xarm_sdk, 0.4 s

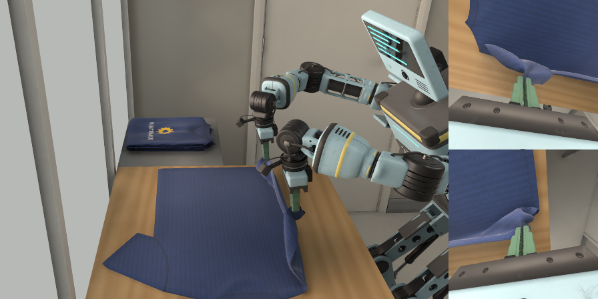R 577 -211 81, -12 1 -99, -8 -100 0, 4. L 611 235 160, -12 2 -99, -9 -100 -1, 4. Base. Camera 997 1276 874, -16 -88 -45, -99 16 3
right.set_servo_cartesian([577.3, -211.4, 81.1, 179.8, 7.1, -4.4])
right.set_gripper_position(31)
left.set_servo_cartesian([610.8, 235.5, 160.2, -179.6, 6.7, -5.2])
left.set_gripper_position(34)
base.move(0.0, 0.0, 0.0)

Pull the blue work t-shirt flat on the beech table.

right.set_servo_cartesian([592.5, -212.7, 79.7, 179.9, 10.7, -4.4])
right.set_gripper_position(48)
left.set_servo_cartesian([643.7, 232.3, 157.7, -179.6, 10.3, -9.1])
left.set_gripper_position(47)
